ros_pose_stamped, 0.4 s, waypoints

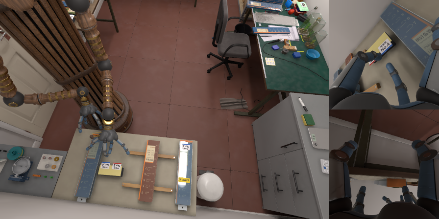R 387 -119 -8, 62 -30 -73, 76 45 46, 195, tips 0 -106 180, 109 0 179, 0 109 179, -110 0 179. L 705 -106 99, 60 -52 -61, -65 -76 0, 195, tips 0 147 156, 22 0 179, 0 -139 161, -22 0 179. Base. Camera 1106 83 1262, -35 26 -90, 59 81 0
right_pose: {position: {x: 0.3869, y: -0.1192, z: -0.0077}, orientation: {x: 0.521, y: 0.769, z: 0.052, w: 0.367}}
right_gripper: {position: 0.1954}
right_thumb: {thumb_x: 0.0000, thumb_y: -0.1064, thumb_z: 0.1797}
right_index: {index_x: 0.1086, index_y: -0.0002, index_z: 0.1789}
right_middle: {middle_x: 0.0001, middle_y: 0.1094, middle_z: 0.1788}
right_ring: {ring_x: -0.1095, ring_y: 0.0000, ring_z: 0.1788}
left_pose: {position: {x: 0.7051, y: -0.1063, z: 0.0991}, orientation: {x: 0.841, y: -0.311, z: 0.416, w: 0.156}}
left_gripper: {position: 0.1954}
left_thumb: {thumb_x: 0.0000, thumb_y: 0.1470, thumb_z: 0.1556}
left_index: {index_x: 0.0224, index_y: 0.0002, index_z: 0.1785}
left_middle: {middle_x: 0.0000, middle_y: -0.1386, middle_z: 0.1613}
left_ring: {ring_x: -0.0221, ring_y: 0.0000, ring_z: 0.1791}
base: {forward: 0.0000, left: 0.0000, turn_left: 0.000}

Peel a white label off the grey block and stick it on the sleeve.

right_pose: {position: {x: 0.3423, y: -0.1880, z: -0.0074}, orientation: {x: 0.411, y: 0.835, z: 0.089, w: 0.355}}
right_thumb: {thumb_x: 0.0000, thumb_y: -0.1095, thumb_z: 0.1785}
right_index: {index_x: 0.1095, index_y: -0.0003, index_z: 0.1790}
right_middle: {middle_x: 0.0002, middle_y: 0.1098, middle_z: 0.1787}
right_ring: {ring_x: -0.1094, ring_y: 0.0001, ring_z: 0.1789}
left_pose: {position: {x: 0.7058, y: -0.1040, z: 0.0979}, orientation: {x: 0.839, y: -0.305, z: 0.424, w: 0.155}}
left_thumb: {thumb_x: 0.0000, thumb_y: 0.1471, thumb_z: 0.1555}
left_index: {index_x: 0.0225, index_y: 0.0002, index_z: 0.1785}
left_middle: {middle_x: 0.0000, middle_y: -0.1396, middle_z: 0.1605}
left_ring: {ring_x: -0.0220, ring_y: 0.0001, ring_z: 0.1791}
base: {forward: -0.0001, left: 0.0001, turn_left: 0.000}
